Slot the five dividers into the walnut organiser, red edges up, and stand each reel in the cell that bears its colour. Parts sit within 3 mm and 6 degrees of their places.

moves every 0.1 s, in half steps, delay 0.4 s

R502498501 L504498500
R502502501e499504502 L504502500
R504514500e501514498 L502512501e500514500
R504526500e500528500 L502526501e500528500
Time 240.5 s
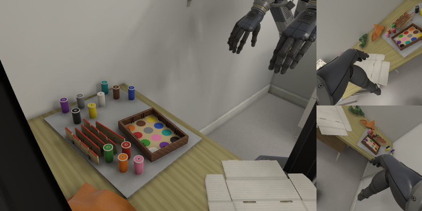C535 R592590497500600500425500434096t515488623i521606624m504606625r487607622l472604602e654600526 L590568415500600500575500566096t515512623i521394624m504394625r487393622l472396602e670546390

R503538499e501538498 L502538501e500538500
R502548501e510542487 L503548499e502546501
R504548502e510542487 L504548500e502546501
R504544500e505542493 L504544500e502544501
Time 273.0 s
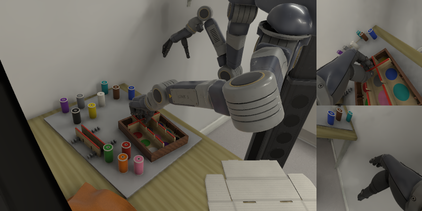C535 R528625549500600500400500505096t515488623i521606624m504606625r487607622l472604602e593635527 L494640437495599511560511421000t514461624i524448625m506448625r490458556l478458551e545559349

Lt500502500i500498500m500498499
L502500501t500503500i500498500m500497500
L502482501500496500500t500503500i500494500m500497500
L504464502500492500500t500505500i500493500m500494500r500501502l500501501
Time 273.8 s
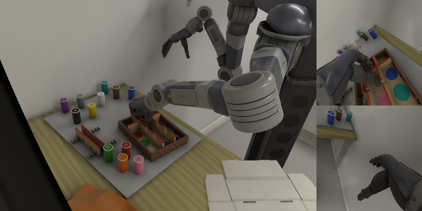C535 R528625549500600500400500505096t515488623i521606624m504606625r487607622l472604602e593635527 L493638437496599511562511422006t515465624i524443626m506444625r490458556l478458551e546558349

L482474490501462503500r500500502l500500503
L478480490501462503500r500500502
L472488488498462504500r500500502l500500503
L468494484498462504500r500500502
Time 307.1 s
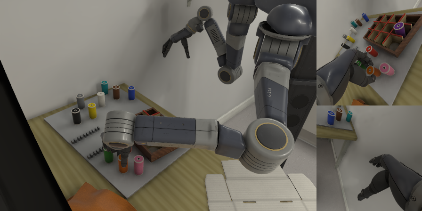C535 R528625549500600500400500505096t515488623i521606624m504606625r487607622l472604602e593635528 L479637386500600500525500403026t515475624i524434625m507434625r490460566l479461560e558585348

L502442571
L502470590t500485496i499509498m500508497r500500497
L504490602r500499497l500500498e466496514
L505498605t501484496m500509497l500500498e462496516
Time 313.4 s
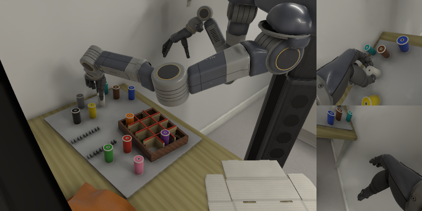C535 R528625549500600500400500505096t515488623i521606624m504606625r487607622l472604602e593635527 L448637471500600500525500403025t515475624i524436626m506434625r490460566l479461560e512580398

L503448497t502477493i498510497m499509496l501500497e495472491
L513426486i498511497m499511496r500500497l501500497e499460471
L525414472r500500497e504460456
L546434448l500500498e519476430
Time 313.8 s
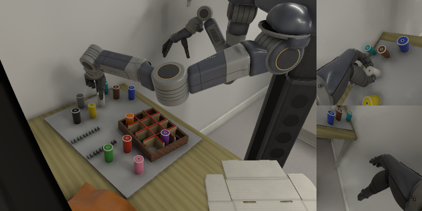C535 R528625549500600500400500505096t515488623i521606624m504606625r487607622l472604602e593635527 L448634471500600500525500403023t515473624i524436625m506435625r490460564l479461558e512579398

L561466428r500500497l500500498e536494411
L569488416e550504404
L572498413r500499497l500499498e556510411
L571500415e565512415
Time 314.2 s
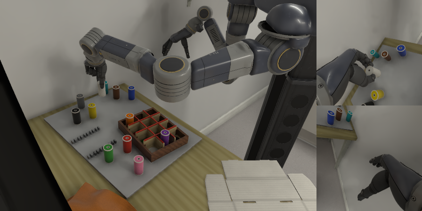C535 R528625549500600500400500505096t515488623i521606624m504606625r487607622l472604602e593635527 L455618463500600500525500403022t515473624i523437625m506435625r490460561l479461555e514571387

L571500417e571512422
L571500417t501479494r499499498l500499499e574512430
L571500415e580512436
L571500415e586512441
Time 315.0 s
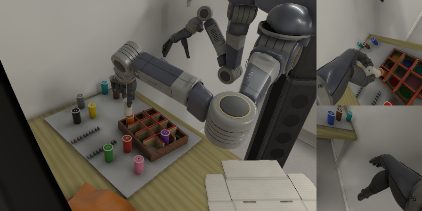C535 R528625549500600500400500505096t515488623i521606624m504606625r487607622l472604602e593635527 L483617428500600500525500403022t515473624i523437625m506435625r490459556l478459552e545575352

L551522442
L531528463
L513526486
L503516499
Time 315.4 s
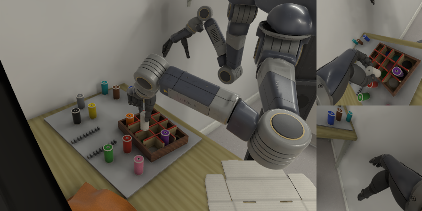C535 R528625549500600500400500505096t515488623i521606624m504606625r487607622l472604602e593635527 L498618411500600500525500403022t515473624i523437625m506435625r490457556l478458551e566578344

hold
hold
hold
L506520502499500502500
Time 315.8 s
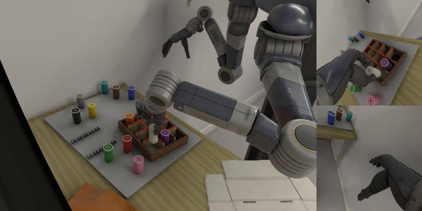C535 R528625549500600500400500505096t515488623i521606624m504606625r487607622l472604602e593635527 L502624406500600500525500403022t515473624i523437625m506435625r490457556l478458551e572582343

L507542503e512518503
L506546502499500502500e509518504
L504540502e507518505
L502528501
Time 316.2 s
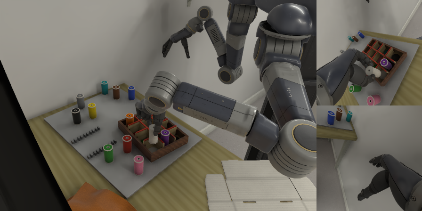C535 R528625549500600500400500505096t515488623i521606624m504606625r487607622l472604602e593635527 L503627406500600500525500403022t515473624i523437625m506435625r490457556l478458551e573583344

L502514501
L502504501
hold
hold
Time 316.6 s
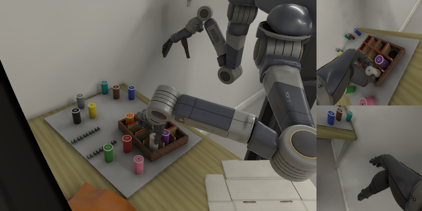C535 R528625549500600500400500505096t515488623i521606624m504606625r487607622l472604602e593635528 L503635406499600499525500403022t515473624i523437625m506435625r490457556l478458551e574587345

hold
hold
L501498503
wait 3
L502500501t500489497i499505498m500505498
Lt499500500i500501500m500501500
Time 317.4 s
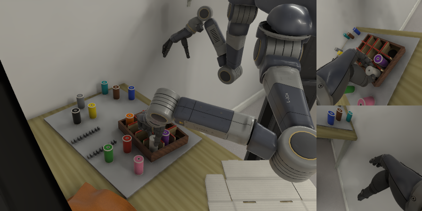C535 R528625549500600500400500505096t515488623i521606624m504606625r487607622l472604602e593635528 L503635406499600499525500403022t515473624i523437625m506435625r490457556l478458551e574587345

L502502501t500501500i500498500m500499500
L502500501t500502500i500497500m500497500
L502496501t500503500i500496500m500496500
L502490501t500507500i500491500m500492500r500501502l500501501
L502476501t501505500m500494500r500503503l501503503
L496464498500504500500r500501505l500501504
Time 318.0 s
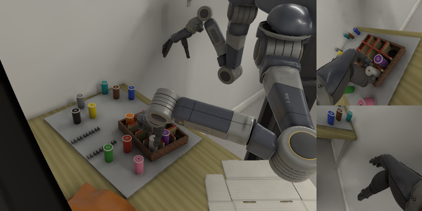C535 R528625549500600500400500505096t515488623i521606624m504606625r487607622l472604602e593635528 L503635406499600499525500403027t514476624i523434625m506433625r490457556l478458551e574587345

L471458492500514500500r500501503l500501503
L444460484500522500500r500499505l500499504e429466504
L422476479500524500500m501500500r500501505l501501504
L410492476500524500500r500501505l501501504
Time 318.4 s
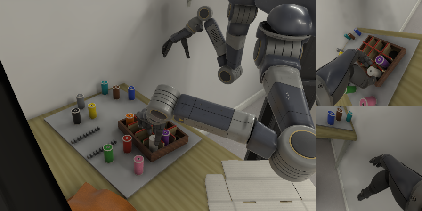C535 R528625549500600500400500505096t515488623i521606624m504606625r487607622l472604602e593635528 L502630406499600499523500403039t515481624i523426625m506426625r490459560l478460554e573585344

L411498475500524500500
L413500475500522500500e408478541
L424510478500520500500e417482545
L438518482497520501500e427486547
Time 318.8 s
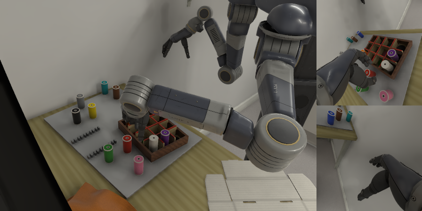C535 R528625549500600500400500505096t515488623i521606624m504606625r487607622l472604602e593635527 L486626402500600500507500400040t515481624i523426625m506426625r490460565l479461558e555580347

L464522489497514501500
L487522494500508500500
hold
L503502499
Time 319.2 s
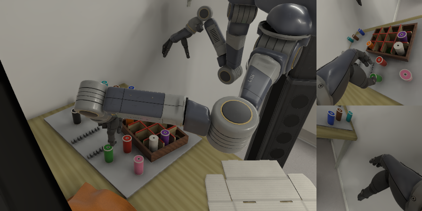C535 R528625549500600500400500505096t515488623i521606624m504606625r487607622l472604602e593635527 L469628397500600500490500401040t515481624i523426625m507426625r490460566l479461559e537577357

hold
hold
L503512499t500496500i500504500m500504500
L503524499t500495500i500505500m500505500
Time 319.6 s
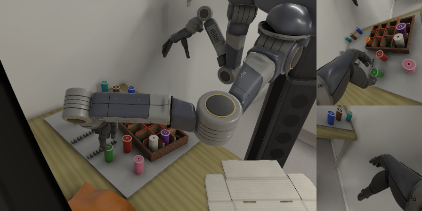C535 R528625549500600500400500505096t515488623i521606624m504606625r487607622l472604602e593635527 L467631396500600500486500401040t515481624i523426625m507426625r490460566l479461559e534577360

L503528499m500505500
L503522499499500502500t500496500i500505500m500505500
L502514501t500497500i500505500m500505500
Lt500497500i500505500m500505500
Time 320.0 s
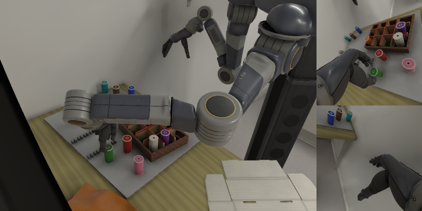C535 R528625549500600500400500505096t515488623i521606624m504606625r487607622l472604602e593635527 L467634396500600500486500401034t515478624i523429625m507429625r490460566l479461559e535579360

Lt500496500i500505500m500502500
Li500501499m500502499
L502496501t501488497i499505498m499505498r500500498l500500498
L502492501t502480494i499509497m499509496r500500497l501500497
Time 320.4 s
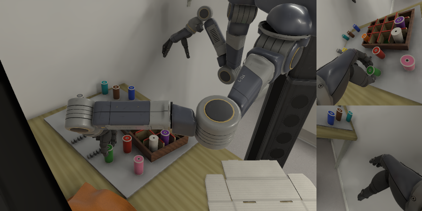C535 R528625549500600500400500505096t515488623i521606624m504606625r487607622l472604602e593635527 L467637396500600500486500401026t515475624i524434625m507434625r490460566l479461559e535581360

L502474501t502478493i499510497m499510496
L506454502t501478493i499512497m500512496r500500497l501499497
L517434512i498512497r500500497e507468483
L531426520l500500498
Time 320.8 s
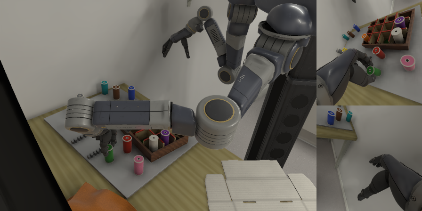C535 R528625549500600500400500505096t515488623i521606624m504606625r487607622l472604602e593635527 L467636396500600500486500401023t516473624i524435625m506435625r490460564l479461557e535580360

L552442536r500500497l500500498
L572468551
L580488556r500499497l500499498e545508471
L580498556
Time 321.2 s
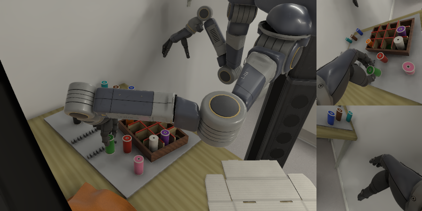C535 R528625549500600500400500505096t515488623i521606624m504606625r487607622l472604602e593635527 L470624398499600500486500401022t515473624i524436625m506435625r490460561l479460555e537575357

L572504551
L560510543r500499499l500499499
L538516527501500498500
L517520512
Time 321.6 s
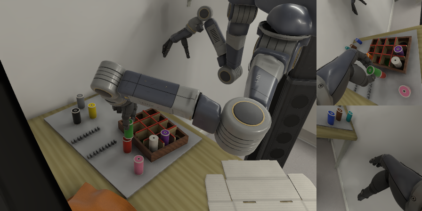C535 R528625549500600500400500505096t515488623i521606624m504606625r487607622l472604602e593635528 L488620411499600500486500401022t515473624i524436625m506435625r490459558l479460552e547576350

L506512502r499499499l500499499
L502504501
Le498492499
L502498501
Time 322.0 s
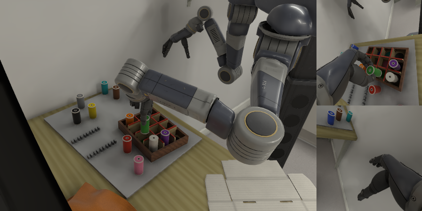C535 R528625549500600500400500505096t515488623i521606624m504606625r487607622l472604602e593635528 L495623415500600500487500401022t515473624i524436625m506435625r490459557l478459552e551580349

hold
L504502502
L502520501499500502500
L502540501
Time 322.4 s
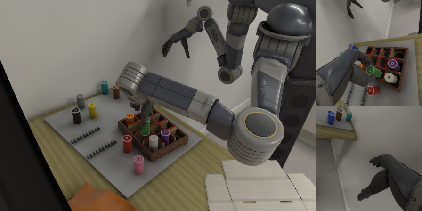C535 R528625549500600500400500505096t515488623i521606624m504606625r487607622l472604602e593635527 L495624415500600500487500401022t515473624i524436625m506435625r490458556l478458551e552580349

L503544499499500502500
L503538499
L502526501
L502514501
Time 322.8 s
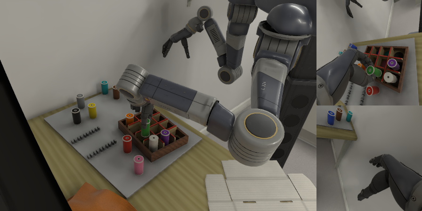C535 R528625549500600500400500505096t515488623i521606624m504606625r487607622l472604602e593635527 L495630416499600500486500401022t515473624i524436625m506435625r490458556l478458551e552582349

L502506501
hold
hold
hold
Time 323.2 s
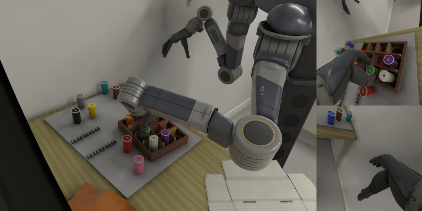C535 R528625549500600500400500505096t515488623i521606624m504606625r487607622l472604602e593635527 L495635415499600499486499401022t515473624i524436625m506435625r490458556l478458551e553586350

L502500501t501489497i499506498m500506498
Lt500499500i500501500m500501500
L502500501t500501500i500498500m500499500
Lt500502500i500497500m500497500
L502498501t500503500i500496500m500496500
L502490501t500507500i500492500m500491500r500501502l500501501e497488497
L503474499t500506500r501503503l501502505
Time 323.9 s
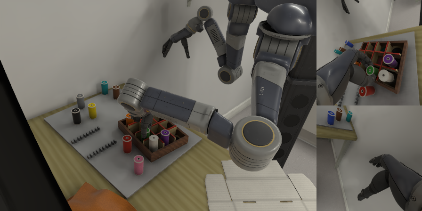C535 R528625549500600500400500505096t515488623i521606624m504606625r487607622l472604602e593635527 L495635415499600499487499401026t515475624i524434625m506434626r490458556l478458551e553586350

L501460492t500503500m500495500r500501506l500501503
L497456462r500501504l501502506
L491464429r500500503e517478486
L489480408r500500502e519482486
L490494402501500498500r500500502l500500502e517488490
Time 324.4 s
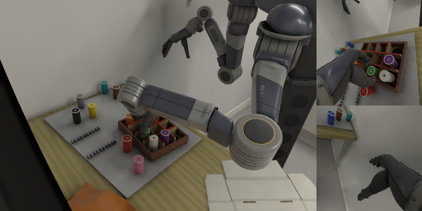C535 R528625549500600500400500505096t515488623i521606624m504606625r487607622l472604602e593635527 L495632415499600499486499401040t515481624i524427625m506426626r490460559l478460553e553583349

L491508409r500500502e511494494
L493518425r500500502e503496497
L497522455r500500502e502506501
L499522482e497508503
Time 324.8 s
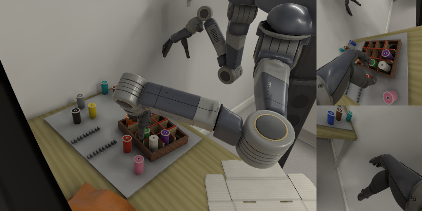C535 R528625549500600500400500505096t515488623i521606624m504606625r487607622l472604602e593635527 L493626396499600500487500401040t515481624i524426625m507425626r490460563l479461558e557579346

L501514498
hold
hold
L502498501
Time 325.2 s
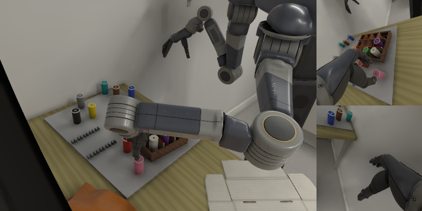C535 R528625549500600500400500505096t515488623i521606624m504606625r487607622l472604602e593635527 L491630385500600500487500401040t515481624i524426625m507425626r490460565l478461559e559580346

L503500499t500496500i500505500m500505500
L503512499t500495500m500506500
L503522499t500495500i500505500m500506500
L502526501t500496500i500505500m500506500
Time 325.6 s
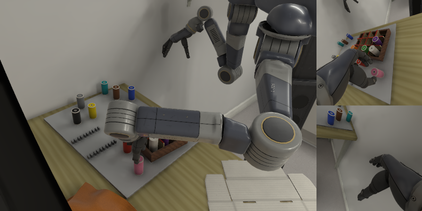C535 R528625549500600500400500505096t515488623i521606624m504606625r487607622l472604602e593635528 L491631385500600500487500401040t515481624i524426625m507425626r490460566l478461559e559580346

L502522501t500496500i500505500m500506500
L502514501t500496500i500505500m500506500
Lt499500500i500506500m500501499
Lt500495498i499503499m500503498
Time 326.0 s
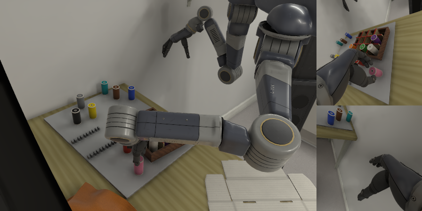C535 R528625549500600500400500505096t515488623i521606624m504606625r487607622l472604602e593635528 L491636385500600500487500401027t515475624i524433626m506433626r490460566l478461559e559583347

Lt501485496i499506498m499507497r500499498l501500498
L502498501t502478494i498507497m499510497r500500497
L502490501t502483496i499507498m500508498l501499497
L504468502m500508497r500500497
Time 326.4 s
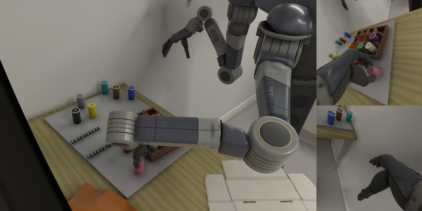C535 R528625549500600500400500505096t515488623i521606624m504606625r487607622l472604602e593635527 L491637385500600500487500401024t515475624i524436626m506435625r490460566l478461559e559584347

L504444506t501485496i499508498r500500497l501500498e497472492
L508424521l500500498e493460491
L515416541r500500497l500500498
L526438570
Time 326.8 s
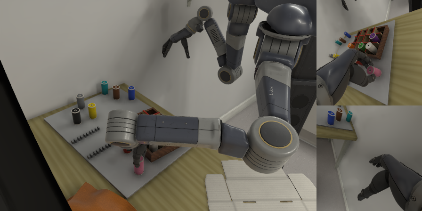C535 R528625549500600500400500505096t515488623i521606624m504606625r487607622l472604602e593635527 L491632385500600500487500401022t516473624i524435625m506436626r490460562l479460556e559583347

L536470594r500499497l500499498e495500502
L537488605t501483496l500499498e489502504
L537498605t501481494i498509497m500510496r500499498e483506508
L534510598t502479494i498510497l500499498e480510511
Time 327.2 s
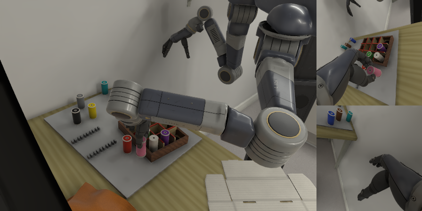C535 R528625549500600500400500505096t515488623i521606624m504606625r487607622l472604602e593635527 L495618396499600499487499401022t516473624i524435625m506436625r490460559l479460554e559576345

L530520583t502478493i498511497m500511496r499499499e480514511
L520526550
L509526519r500499499
L503516503
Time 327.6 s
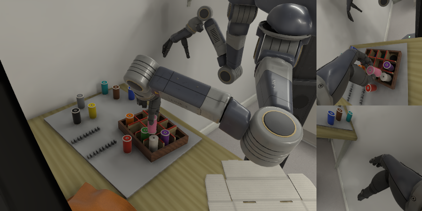C535 R528625549500600500400500505096t515488623i521606624m504606625r487607622l472604602e593635527 L503619418500600499486499401022t515473624i524435625m506436625r490459557l478459551e556577346

hold
hold
L502498501
L502502501
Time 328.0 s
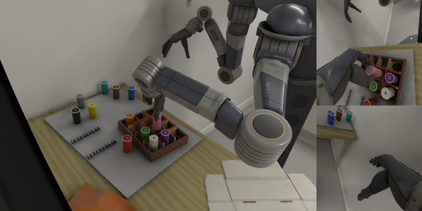C535 R528625549500600500400500505096t515488623i521606624m504606625r487607622l472604602e593635528 L504624423500600500487500401022t515473624i524435626m507436626r490458556l478458551e555580348

L502520501
L502540501
L502546501e505518504
L502540501
L502526501
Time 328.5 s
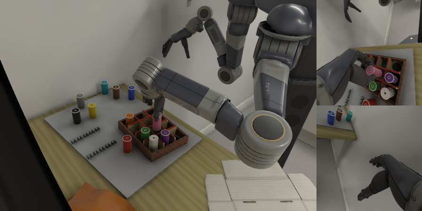C535 R528625549500600500400500505096t515488623i521606624m504606625r487607622l472604602e593635528 L504624423500600500487500401022t515473624i524435626m507436626r490458556l478458551e555582348

L502514501
hold
L502500501
hold
